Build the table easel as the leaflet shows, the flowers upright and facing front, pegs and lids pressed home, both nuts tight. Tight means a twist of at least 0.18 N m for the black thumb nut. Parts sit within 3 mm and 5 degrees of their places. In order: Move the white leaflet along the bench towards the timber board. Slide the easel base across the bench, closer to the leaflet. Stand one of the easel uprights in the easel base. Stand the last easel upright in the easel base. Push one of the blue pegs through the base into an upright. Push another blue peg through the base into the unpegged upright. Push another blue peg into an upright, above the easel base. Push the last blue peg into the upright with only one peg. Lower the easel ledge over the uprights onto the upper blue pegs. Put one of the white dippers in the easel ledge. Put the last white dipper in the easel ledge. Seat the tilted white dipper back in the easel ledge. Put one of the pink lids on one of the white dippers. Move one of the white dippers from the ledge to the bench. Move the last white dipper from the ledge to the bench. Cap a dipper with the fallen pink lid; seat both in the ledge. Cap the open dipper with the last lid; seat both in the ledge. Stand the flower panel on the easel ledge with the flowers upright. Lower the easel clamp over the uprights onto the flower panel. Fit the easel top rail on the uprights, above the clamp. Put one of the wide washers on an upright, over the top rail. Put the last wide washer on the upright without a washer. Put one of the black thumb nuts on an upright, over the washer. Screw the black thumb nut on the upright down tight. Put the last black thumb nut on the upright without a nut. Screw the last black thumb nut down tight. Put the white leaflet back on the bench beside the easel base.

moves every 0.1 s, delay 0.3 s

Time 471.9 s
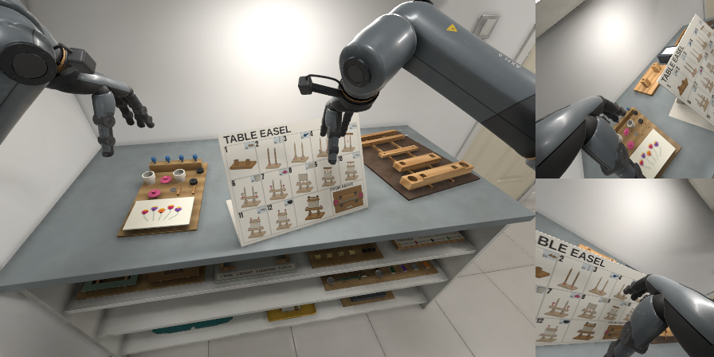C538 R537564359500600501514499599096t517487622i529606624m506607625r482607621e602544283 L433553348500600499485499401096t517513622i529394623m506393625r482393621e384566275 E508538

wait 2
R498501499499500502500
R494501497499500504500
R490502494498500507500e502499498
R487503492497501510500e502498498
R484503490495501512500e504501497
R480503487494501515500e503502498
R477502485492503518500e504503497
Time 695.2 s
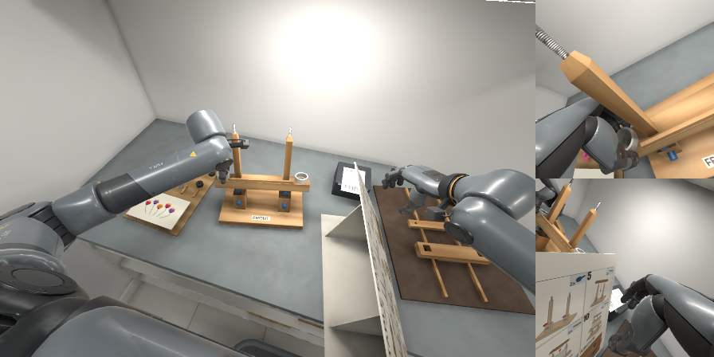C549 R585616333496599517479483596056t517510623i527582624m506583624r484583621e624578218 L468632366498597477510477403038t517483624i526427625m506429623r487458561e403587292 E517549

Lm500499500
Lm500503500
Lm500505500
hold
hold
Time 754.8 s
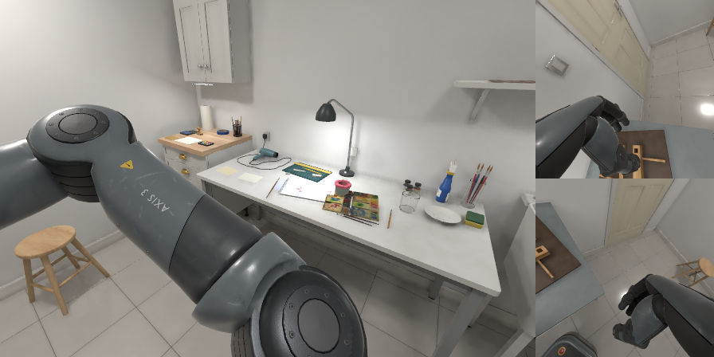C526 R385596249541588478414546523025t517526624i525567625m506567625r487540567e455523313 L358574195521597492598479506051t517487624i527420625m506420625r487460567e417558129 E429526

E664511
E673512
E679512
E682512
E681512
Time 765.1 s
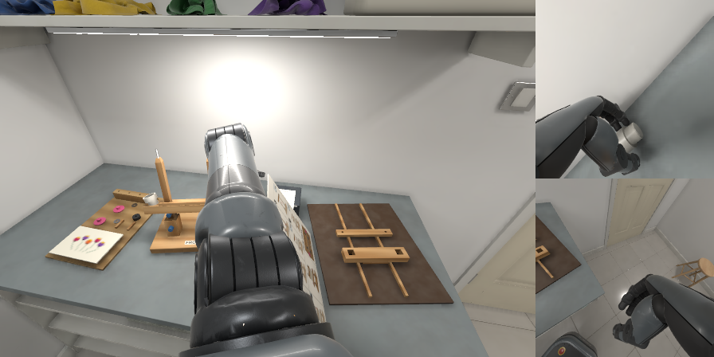C536 R615591258453588500586546521025t517526624i525567625m506567625r487540567e585519168 L468656449467594501497500400050t517486624i527420625m506420625r487460567e482557351 E580536

Lt500496500i499506500m500505500
Lt500496500i499506500m500505500
Lt500501500i500501500m500505500
Lt500498500i500502500m500501500
Lt501494499i500504499m500502499r500500499
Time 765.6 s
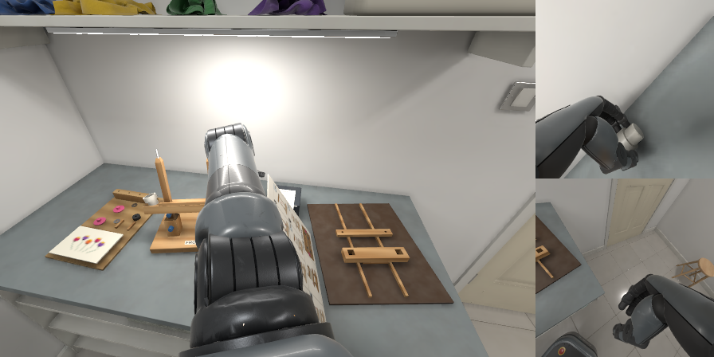C536 R615591258453588500586546521025t517526624i525567625m506567625r487540567e585519168 L468656449467594501497500400036t517481624i526428625m506428625r487460567e482557351 E580536

Lt501489498i500506498m500503498r500500497
Lt501491499i500504499m500503499
Lt500491499i500505499m500503499r500500497
Lr500500497
Lm500504499r500500497
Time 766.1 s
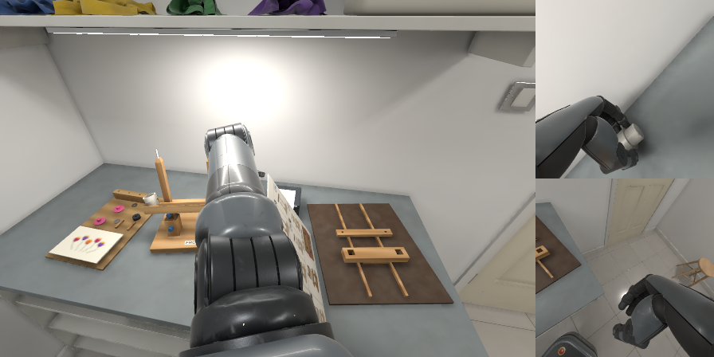C536 R615591258453588500586546521025t517526624i525567625m506567625r487540567e585519168 L468656449467594501497500400034t517480624i526429625m506429624r487460565e482557351 E580536

Li500506499r500500497
Lt501491498r500500497
L500499500t501490498
L500497500r500499498
L500494500r500499498
L500491500m500505499
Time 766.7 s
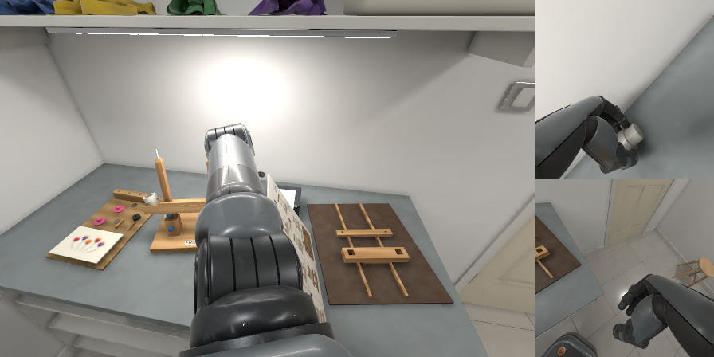C536 R615591258453588500586546521025t517526624i525567625m506567625r487540567e585519168 L468656449467594501497500400034t516480624i526429625m506429624r487460560e482557351 E580536

L500488500r500499499
L501486499
L501484499t502489498i499507499r500499499
L500485499
L500490500
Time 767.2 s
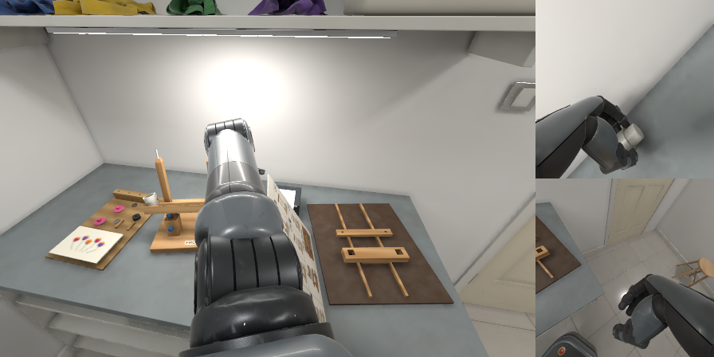C536 R615591258453588500586546521025t517526624i525567625m506567625r487540567e585519168 L468652449467594501497500400034t516480623i526429625m506429625r487458557e483554351 E580536

L500494500t501489498
hold
hold
hold
L500496499
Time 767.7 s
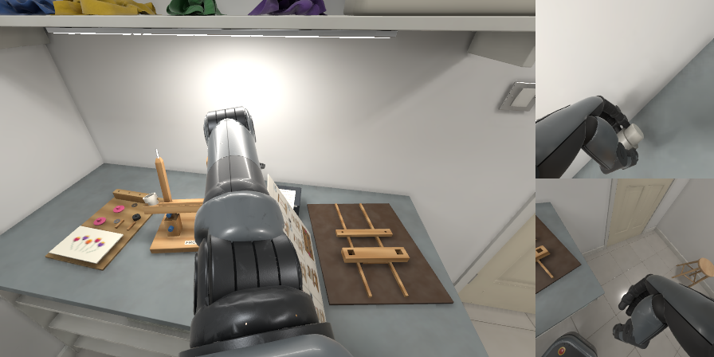C536 R615591258453588500586546521025t517526624i525567625m506567625r487540567e585519168 L468646449467594501497500400034t517480623i526429625m506429625r486457556e483548351 E580536

L501491497
L502484495
L504477493
L505471492
L504467490
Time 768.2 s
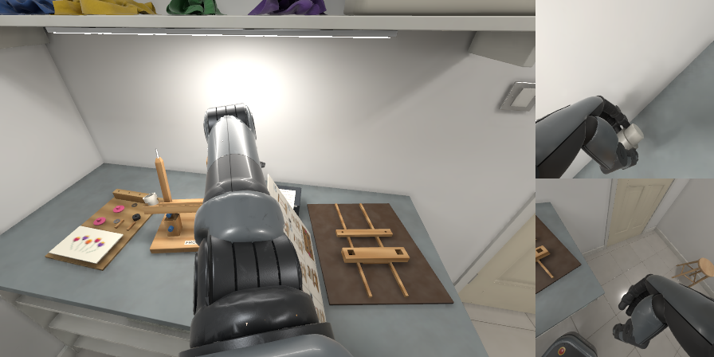C536 R615591258453588500586546521025t517526624i525567625m506567625r487540567e585519168 L468644449466594501497500400034t517480623i526429625m506429625r486457556e484546350 E580536

L505466487
L506466485
L507465483
L508464481
L511465481499501501500
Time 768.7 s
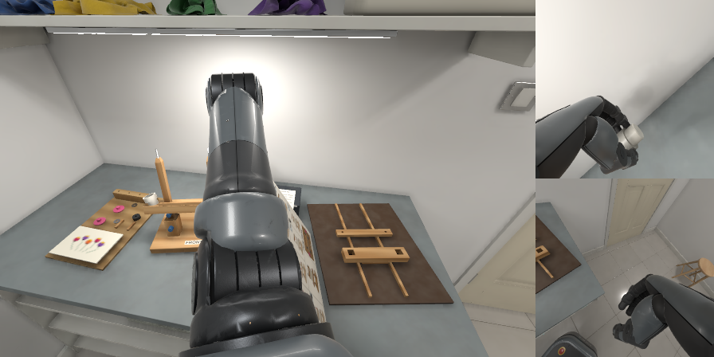C536 R615591258453588500586546521025t517526624i525567625m506567625r487540567e585519168 L470628444467594501497500400034t517480623i526429625m506429625r486457556e488529346 E580536

L516468483499501503500
L527475488497500506500
L539481494495501509500
L550488499493502512500
L557491502493502513500
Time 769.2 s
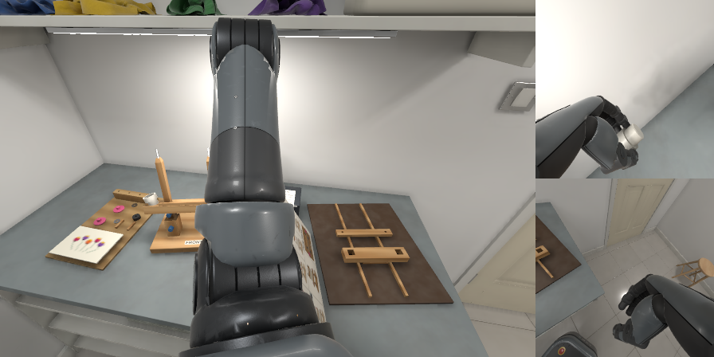C536 R615591258453588500586546521025t517526624i525567625m506567625r487540567e585519169 L476609435465594501496500400034t517480623i526429625m506429625r486457556e494512337 E580536

L559492502492503513500
L559492500492504511500
L557491497493505508500
L554490495493505506500
L550490492493506503500
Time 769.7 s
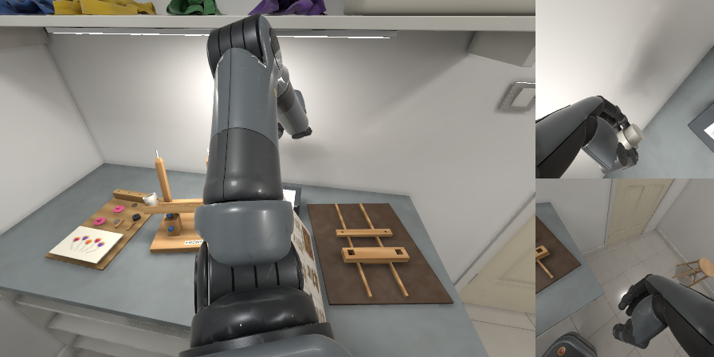C536 R615591258453589500586545521025t517526624i525567625m506567625r487540567e585519168 L503601434445583493493487401034t517480623i526429625m506429625r486457556e494515339 E580536

L548490490493506500500
L550489485493507498500
L553489479493508496500
L552487474494509494500t500489498
L549487470494510492500
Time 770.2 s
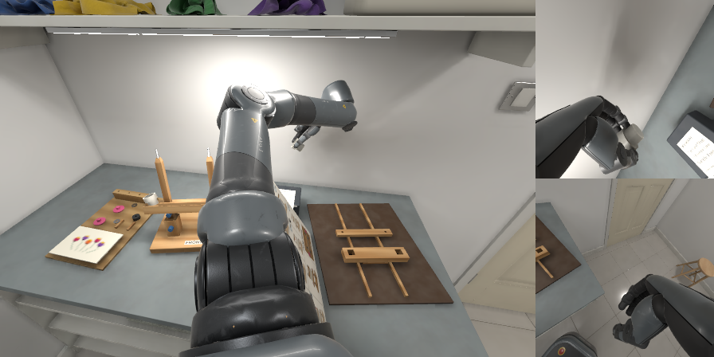C536 R615591258454589500587545521025t517526624i525567625m506567625r487540567e585519168 L532596431437577489484473405034t517480623i526429625m506429625r486457556e492542351 E580536

L545488466494511490500
L543490463494511488500
L539492460495511487500
L536493456495511487500
L533493452496512486500
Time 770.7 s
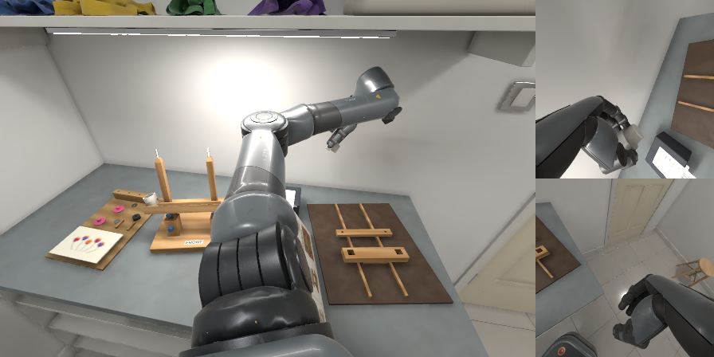C536 R615591258453588500586546521025t517526624i525567625m506567625r487540567e585519169 L560589416445583490463465414034t516479623i526429625m506429625r486457556e500552353 E580536

L529495449496512485500e482500499
L524498446497513484500e480517500
L518501445498514483500
L510503444500515483500
L504505445502516483500
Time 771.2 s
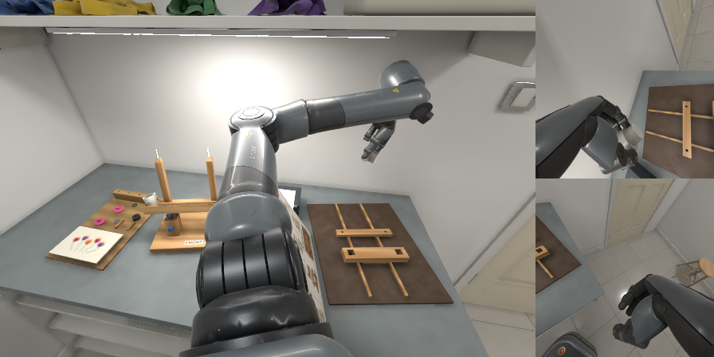C536 R615591258453588500586546521025t517526624i525567625m506567625r487540567e585519169 L579586391466594493437471428034t516479623i526429625m506429625r486457556e494550352 E580536

L498505449503515484500
L494506456503513487500
L494506469502510491500
L496504481501506494500
L499502491500503497500
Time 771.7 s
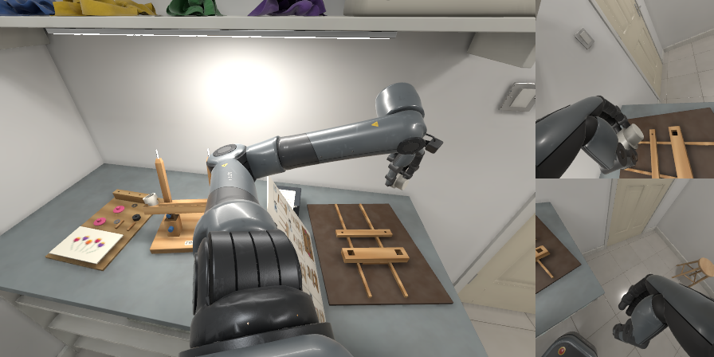C536 R615592258453588500586546521025t517526624i525567625m506567625r487540567e585519168 L585588362496600501414497449034t516479623i526429625m506429625r486457556e481571350 E580536

L500502497
hold
hold
L500499500
R500496500 L500495500e499494501
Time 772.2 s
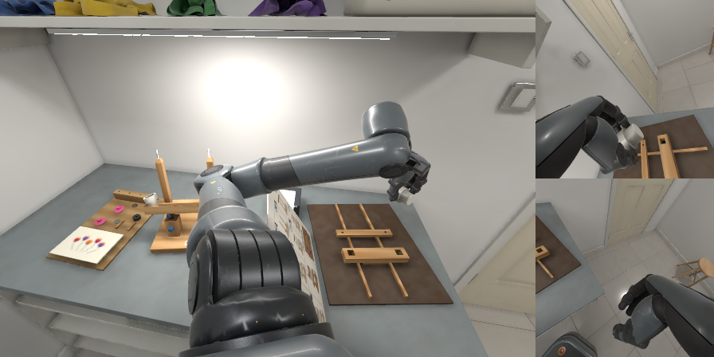C536 R615592258453588500586546521025t517526624i525567625m506567625r487540567e585519168 L583589353506600503409507458034t516479623i526429625m506429625r486457556e475579346 E580536

R500489500e500489500 L500488500e499487501
R500480500e500481500 L500481499e499481500
R500476499e500477500 L499476499e500477500
R499475499e499477500 L499475499e500477500
R499478500e500479500 L500478500e500479500
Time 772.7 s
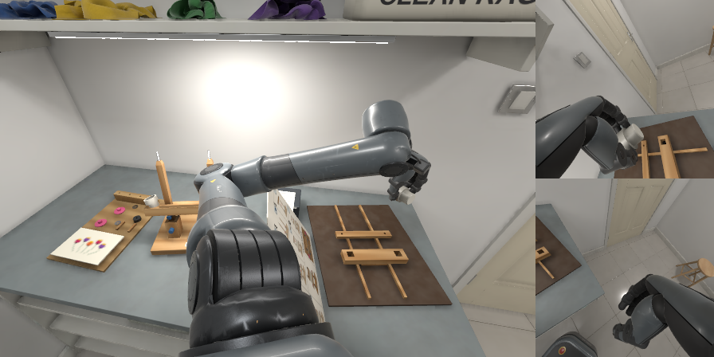C536 R615591258453588500586546521025t517526624i525567625m506567625r487540567e585520168 L583589353506600503409507458034t516479623i526429625m506429625r486457556e475580346 E580536

R500485500e501482500 L500484500e499482499
R500493500 L500493500e498490499
R500499500
hold
Lt502489498
